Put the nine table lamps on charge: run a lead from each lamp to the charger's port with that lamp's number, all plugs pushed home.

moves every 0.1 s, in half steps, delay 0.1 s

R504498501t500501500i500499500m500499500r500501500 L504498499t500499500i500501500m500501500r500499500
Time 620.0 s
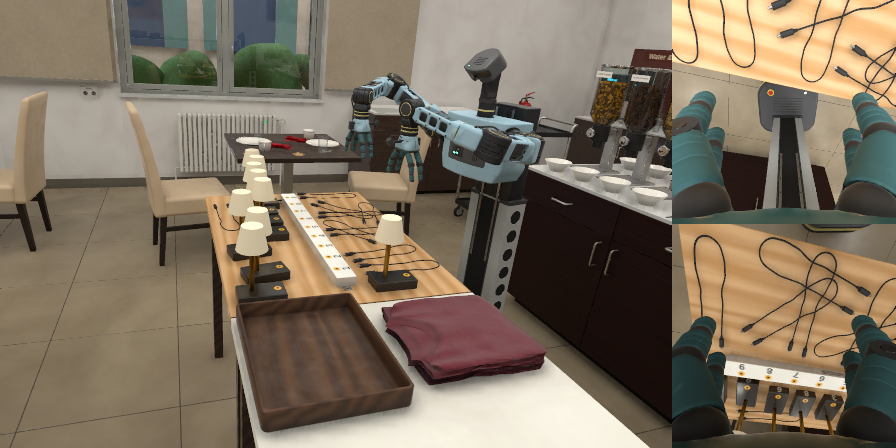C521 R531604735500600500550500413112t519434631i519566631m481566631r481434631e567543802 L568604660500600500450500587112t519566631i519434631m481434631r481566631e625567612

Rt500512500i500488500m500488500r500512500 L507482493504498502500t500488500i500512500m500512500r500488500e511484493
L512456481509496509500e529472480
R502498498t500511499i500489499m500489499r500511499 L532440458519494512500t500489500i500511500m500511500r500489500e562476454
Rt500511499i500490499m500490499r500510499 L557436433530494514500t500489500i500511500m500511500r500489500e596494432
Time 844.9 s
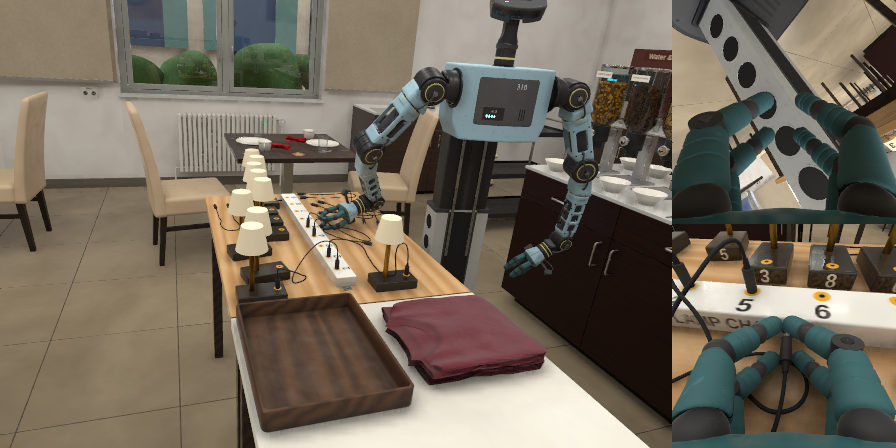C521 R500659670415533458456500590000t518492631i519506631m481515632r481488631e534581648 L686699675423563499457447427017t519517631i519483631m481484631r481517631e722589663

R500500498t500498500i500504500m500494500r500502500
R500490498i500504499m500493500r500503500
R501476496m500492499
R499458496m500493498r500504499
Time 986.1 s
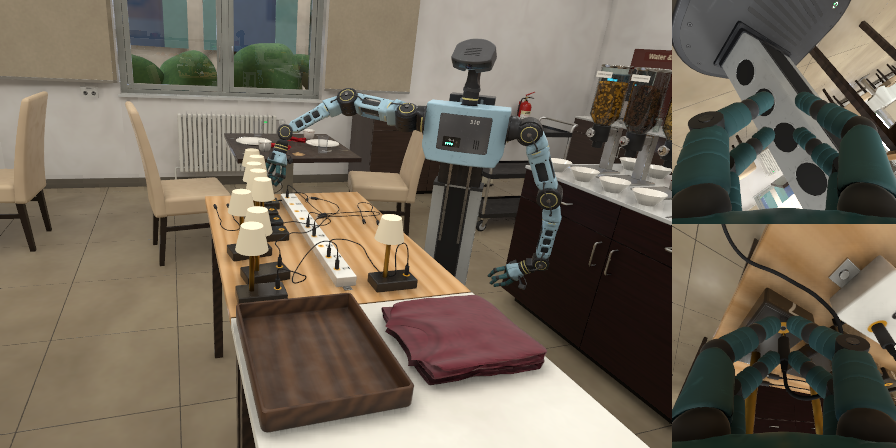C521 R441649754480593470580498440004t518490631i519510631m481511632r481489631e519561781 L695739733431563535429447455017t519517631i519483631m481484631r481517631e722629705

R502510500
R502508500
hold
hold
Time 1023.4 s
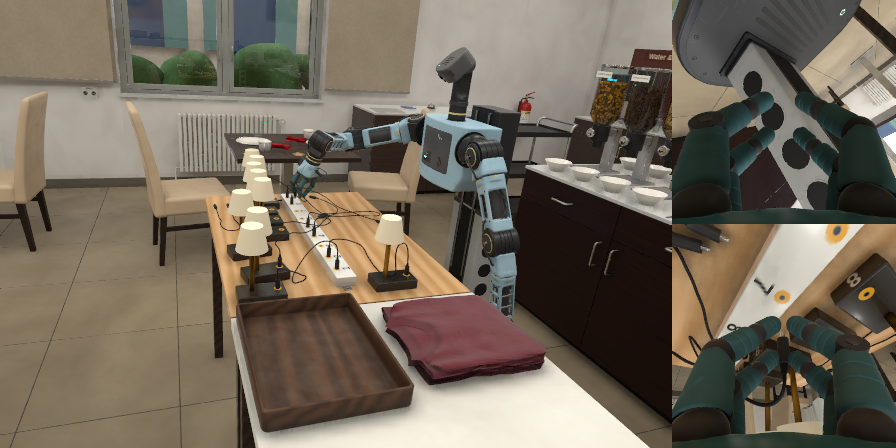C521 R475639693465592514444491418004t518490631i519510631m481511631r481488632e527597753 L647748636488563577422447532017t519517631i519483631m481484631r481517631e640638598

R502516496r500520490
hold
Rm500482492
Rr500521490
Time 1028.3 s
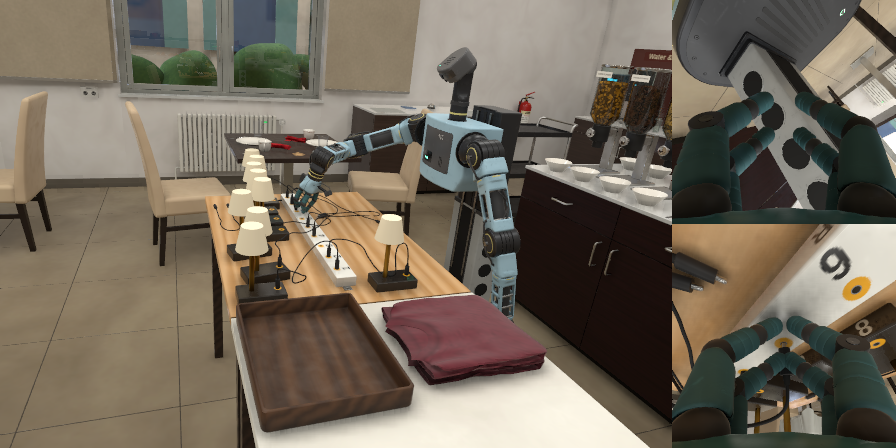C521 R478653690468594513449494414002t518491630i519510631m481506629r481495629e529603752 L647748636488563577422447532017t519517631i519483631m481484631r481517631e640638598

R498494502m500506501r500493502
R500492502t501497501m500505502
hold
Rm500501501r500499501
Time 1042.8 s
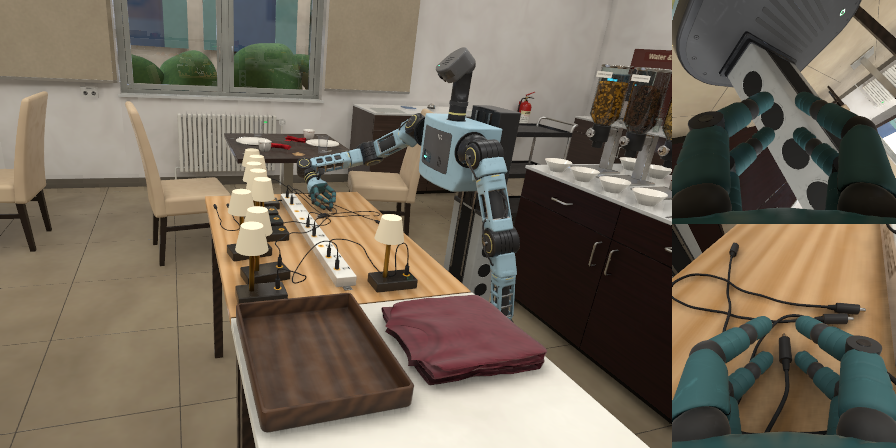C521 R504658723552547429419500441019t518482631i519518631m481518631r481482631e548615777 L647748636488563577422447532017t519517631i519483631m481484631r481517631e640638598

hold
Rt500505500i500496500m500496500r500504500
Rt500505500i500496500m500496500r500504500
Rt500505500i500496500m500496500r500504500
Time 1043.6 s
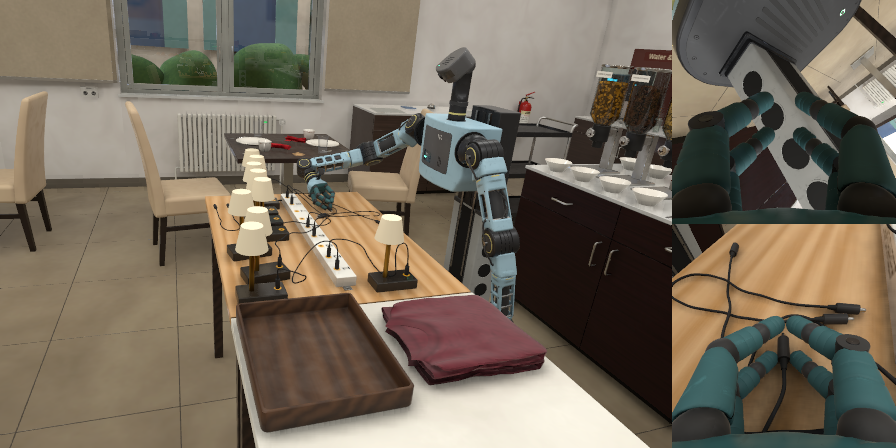C521 R504658723552547429419500441000t518494631i519509631m481514632r481486631e548615777 L647748636488563577422447532017t519517631i519483631m481484631r481517631e640638598

R502488500i500501500
R502474500r500504500
R502456500m500496500r500504500
R502444500m500495499r500505499e501478522
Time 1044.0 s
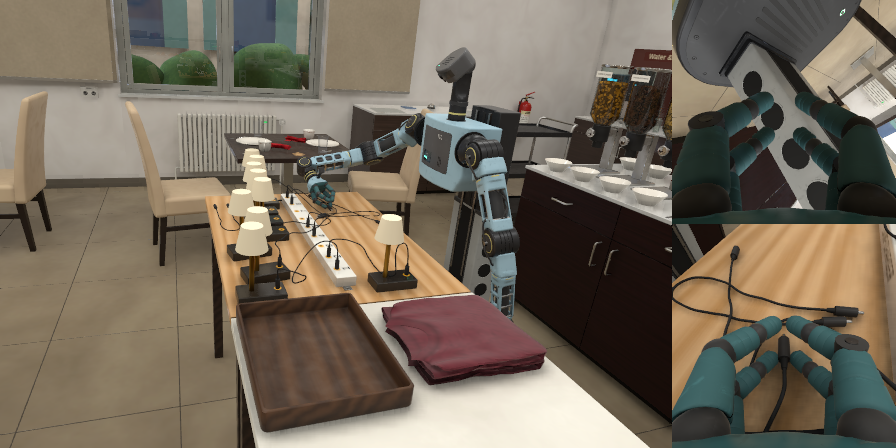C521 R504655723552547429419500441003t518490631i519510631m481513632r481487632e548614778 L647748636488563577422447532017t519517631i519483631m481484631r481517631e640638598

R502454500
Rm500494498r500506498
R502488500
Rm500493498r500507498
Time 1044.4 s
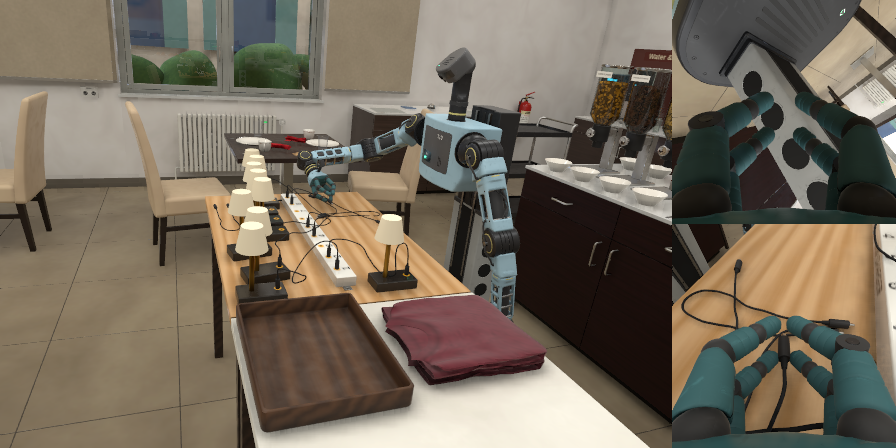C521 R504650723552547429419500441003t518490631i519510631m481513632r481487632e548611781 L647748636488563577422447532017t519517631i519483631m481484631r481517631e640638597

hold
Rm500492497r500507497
Rr500508497
hold
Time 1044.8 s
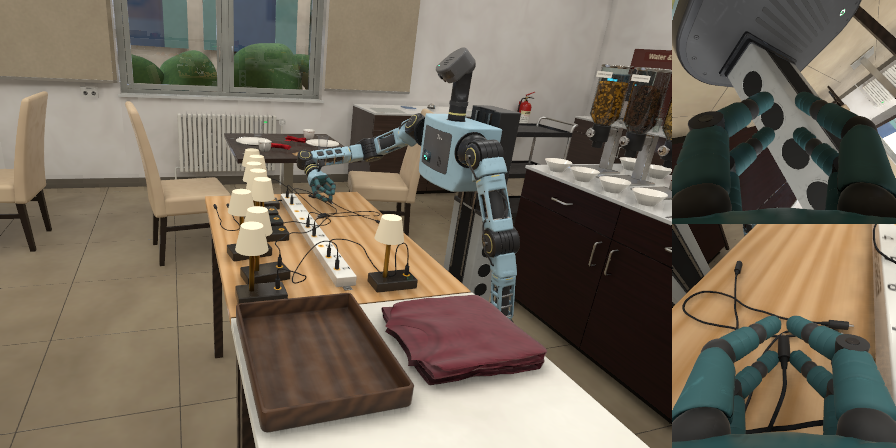C521 R504650723552547429419500441003t518490631i519510631m481512632r481488632e548611781 L647748636488563577422447532017t519517631i519483631m481484631r481517631e640638597

Rm500491497r500509497
hold
R502498498m500490496r500509496
Rr500510496
hold
Rm500489496r500511496
Rm500489495r500511495
hold
R502512500m500488495r500512495
R502532500m500488495
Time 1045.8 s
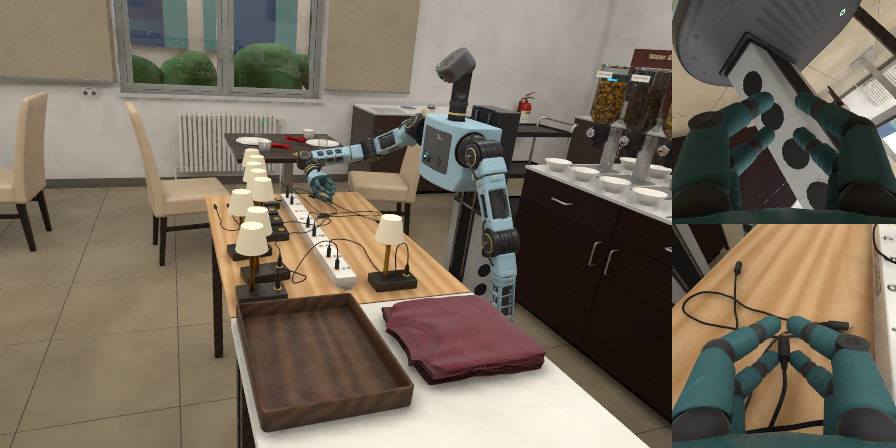C521 R504650723552547429419500441003t518490631i519510631m481512632r481488632e548612780 L647748636488563577422447532017t519517631i519483631m481484631r481517631e640638597

R502546500r500512495
R502548500m500487495r500513495
R502538502t500492500i500508500m500496495r500504495
Rm500497495r500503495
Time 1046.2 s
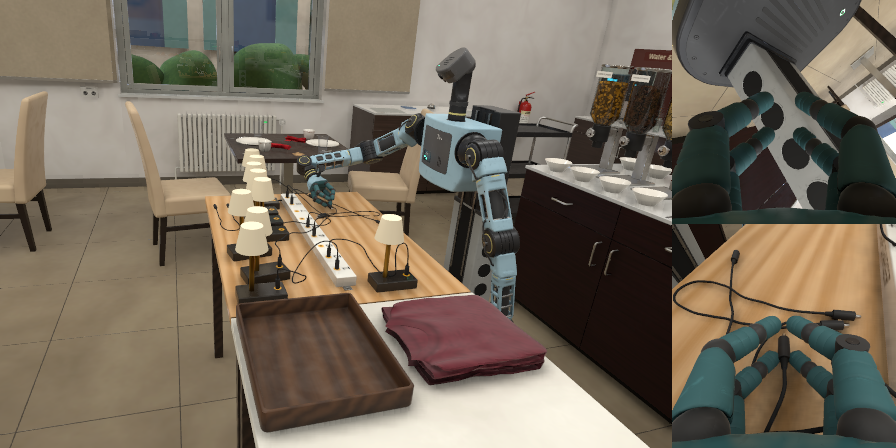C521 R504657723552546429419500441007t518488631i519511631m481512631r481488631e548614778 L647748636488563577422447532017t519517631i519483631m481484631r481517631e640638597

Rm500498496r500502496
Rm500499497r500501497
Rm500499499r500501499
Rm500500499r500500499
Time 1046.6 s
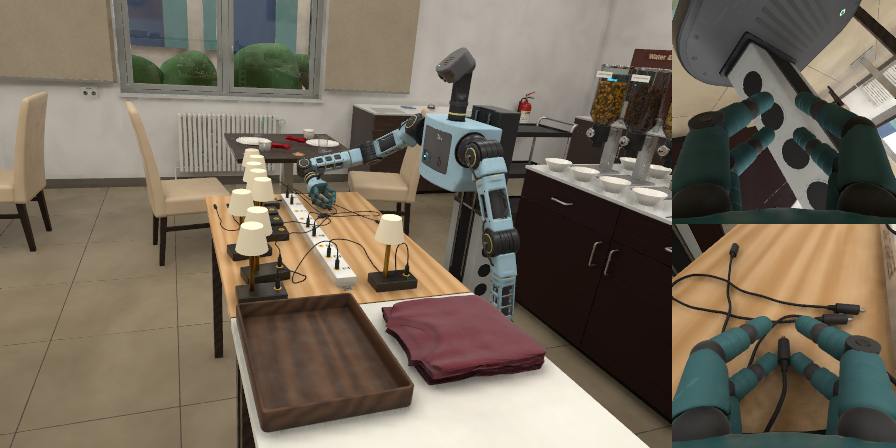C521 R504658723552547429419500441019t518482631i519518631m481513628r481487628e548614777 L647748636488563577422447532017t519517631i519483631m481484631r481517631e640638597

R502498498504500502500m500501501r500499501
R504496497509500507500m500502501r500498501
R504496497511500509500m500502502r500498502
R504496497509502507500m500503502r500497502
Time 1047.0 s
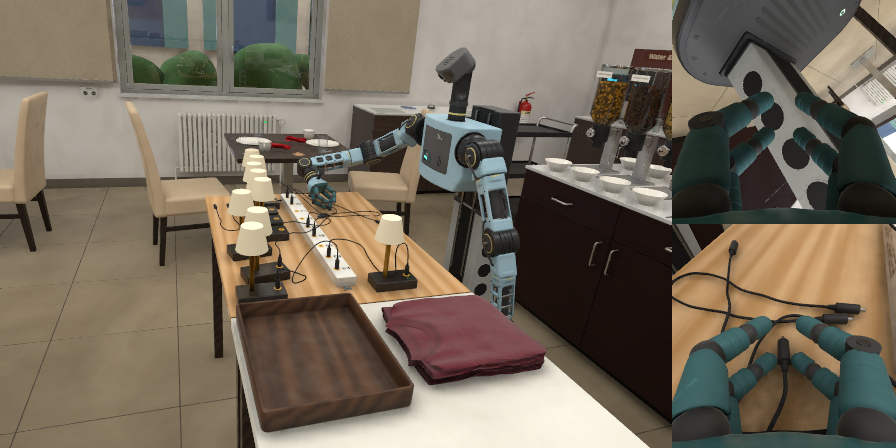C521 R504658723551551430419500441019t518482631i519518631m481515629r481485629e548613779 L647748636488563577422447532017t519517631i519483631m481484631r481517631e640638597

Rm500503502r500497502
hold
hold
hold
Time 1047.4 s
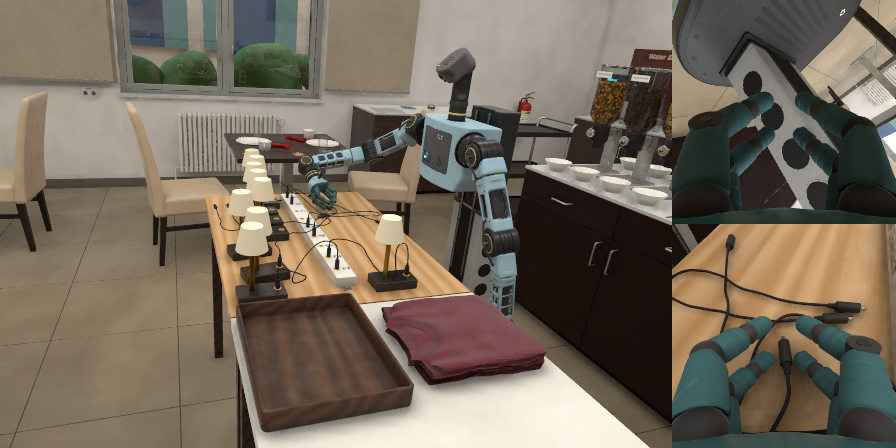C521 R504658723550553431419500442019t518482631i519518631m481518631r481482631e549613780 L647748636488563577422447532017t519517631i519483631m481484631r481517631e640638597

hold
hold
hold
hold
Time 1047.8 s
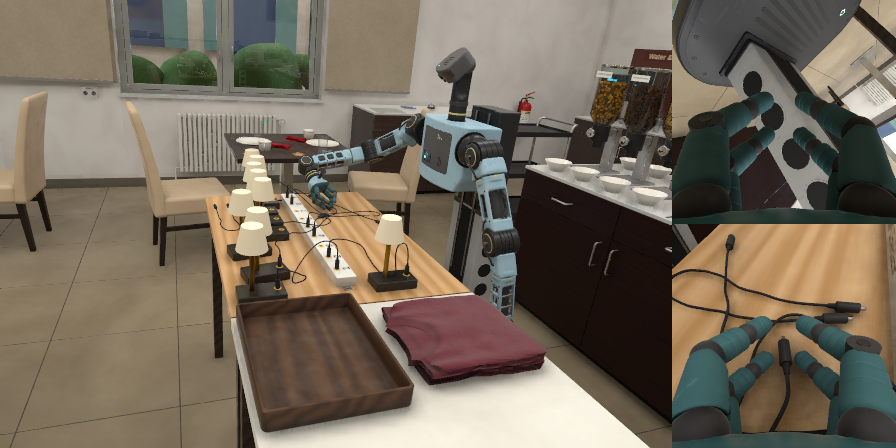C521 R504658723550553431419500442019t518482631i519518631m481518631r481482631e549613780 L647748636488563577422447532017t519517631i519483631m481484631r481517631e640638597

hold
hold
R500498502500494500500
R500496502500488500500
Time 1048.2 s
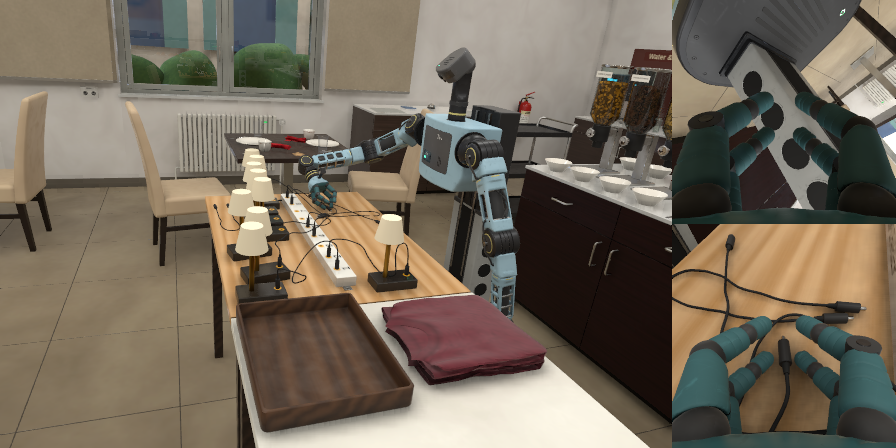C521 R504658723550553431419500441019t518482631i519518631m481518631r481482631e549613780 L647748636488563577422447532017t519517631i519483631m481484631r481517631e640638597

hold
R500498500
hold
hold
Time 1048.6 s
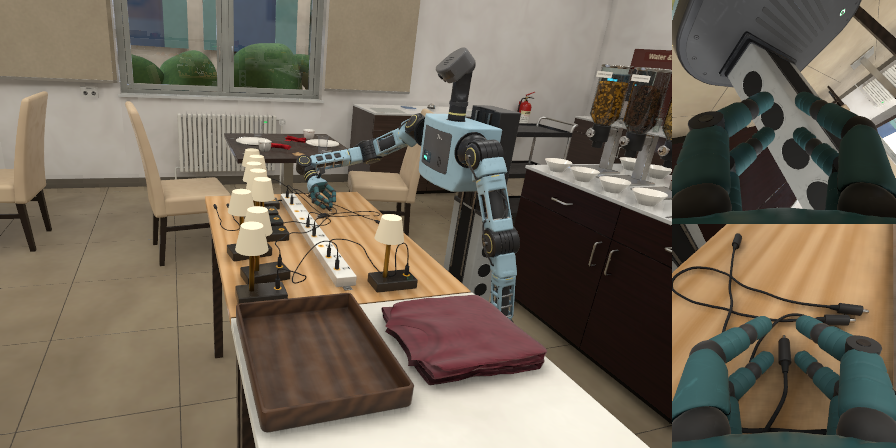C521 R504658723553553434422500438019t518482631i519518631m481518631r481482631e547613778 L647748636488563577422447532017t519517631i519483631m481484631r481517631e640638597

hold
Rt500505500i500495500m500495500r500505500
hold
Rt500506500i500495500m500495500r500505500
Rt500506500i500495500m500495500r500505500
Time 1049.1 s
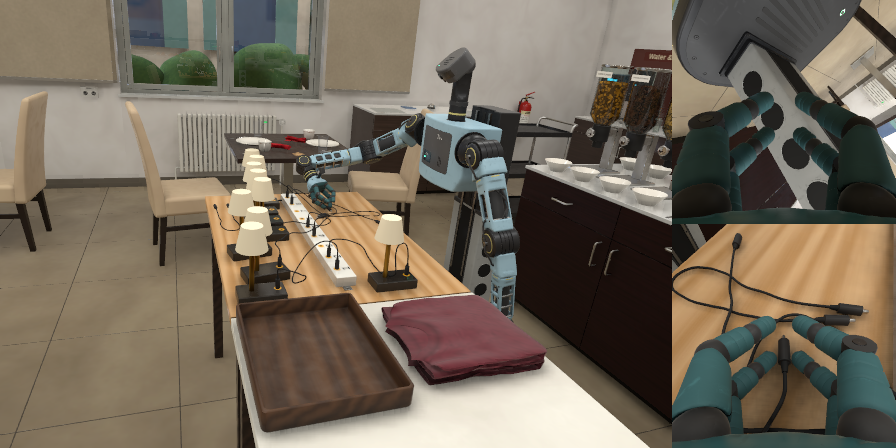C521 R504658723553553434422500438010t518487631i519514631m481514631r481486631e547613778 L647748636488563577422447532017t519517631i519483631m481484631r481517631e640638597

Rt500506500i500495500m500495500r500505500
Rt500506500i500495500m500500499r500500499
Rt500506500i500495500m500500499r500500499
Rt500506500i500495500
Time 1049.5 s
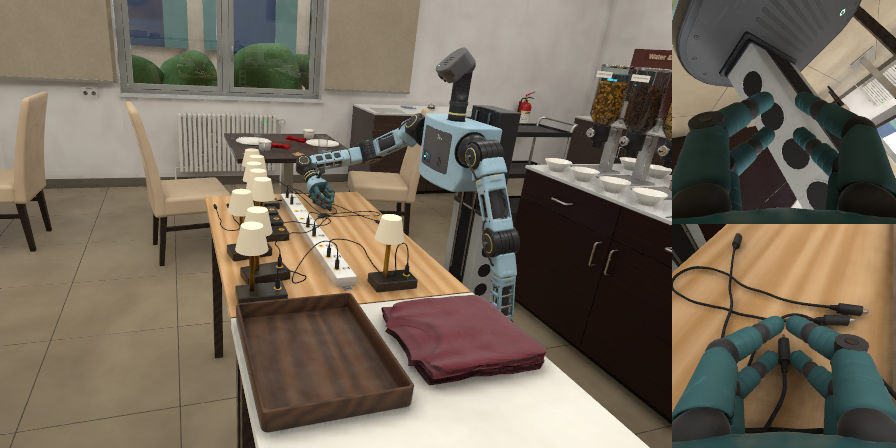C521 R504658723553553434422500438000t518494631i519509631m481513632r481487632e547613778 L647748636488563577422447532017t519517631i519483631m481484631r481517631e640638597

R502496500t500496500i500502500m500496500r500504500
R502488500t500495499m500495500r500505500
R502474500r500505500
R502456500m500495499r500505499
